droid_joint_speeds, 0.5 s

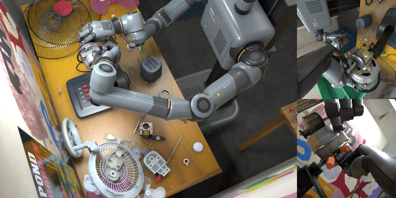R joints 33 12 -23 110 -27 -55 30, 678 -88 394, 84 -8 -54, 54 18 82, 0, tips 15 43 123, 24 48 124, 6 48 121, -14 43 56. L joints 85 42 -55 52 -42 91 14, 625 -5 439, 36 -84 -41, 91 22 35, 0, tips 17 -36 107, 25 -53 108, 6 -44 72, -13 -40 64. Torso joints 594. Base. Camera 676 587 1384, -16 -35 -93, -94 33 4

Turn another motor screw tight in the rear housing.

[0.00, 0.00, 0.00, -0.01, 0.00, 0.01, 0.00, 1.00, 0.000, 0.000, 0.000, 0.000, 0.000, 0.000, 0.000, 0.000, 0.000, 0.000, 0.000, 0.000, -0.12, 0.28, 0.08, 0.57, -0.37, -0.45, -0.31, 1.00, 0.000, -0.002, -0.001, 0.000, 0.004, -0.001, 0.000, 0.000, -0.011, 0.000, 0.000, -0.010, 0.000, 0.000, 0.000, 0.000]
